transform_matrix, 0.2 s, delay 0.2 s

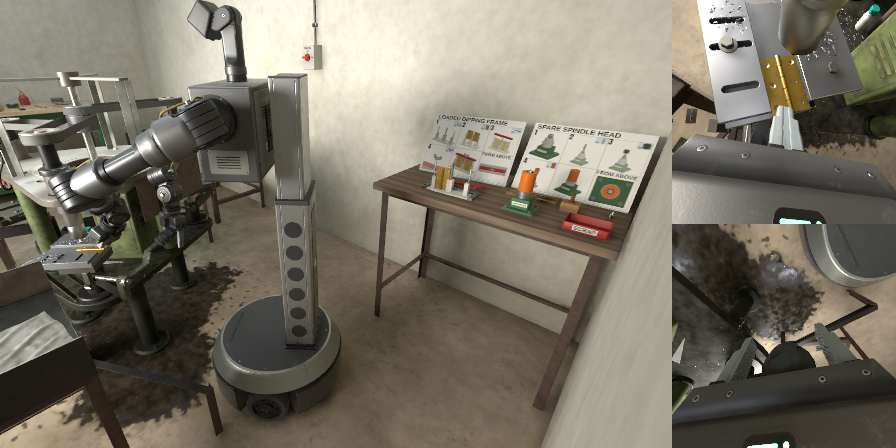R 423 -81 634, 8 12 -99, -86 52 0, 81. L 634 45 684, 62 -17 -77, -27 -96 0, 0. Base. Camera -315 1129 1330, 5 -90 -44, -100 -5 0
right matrix: -0.510 -0.857 0.076 0.423 -0.848 0.515 0.124 -0.081 -0.146 -0.001 -0.989 0.634; gripper: 0.081
left matrix: 0.738 -0.266 0.621 0.634 -0.204 -0.964 -0.171 0.045 0.644 -0.001 -0.765 0.684; gripper: 0.000
base: 0.000 0.000 0.000

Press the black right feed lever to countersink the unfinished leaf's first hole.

right matrix: -0.508 -0.858 0.074 0.424 -0.849 0.513 0.123 -0.073 -0.144 0.000 -0.990 0.645
left matrix: 0.737 -0.267 0.621 0.661 -0.204 -0.964 -0.171 0.048 0.644 -0.001 -0.765 0.672
